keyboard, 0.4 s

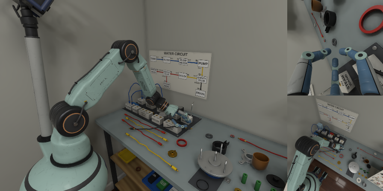R 234 503 775, 77 55 -31, -33 78 54, 24, tips 0 -20 146, 17 10 146, -17 10 147. Base. Camera 590, -2 38 93, 100 5 0

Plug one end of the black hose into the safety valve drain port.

> d1 f13 s8 i12 q15 l4 x1
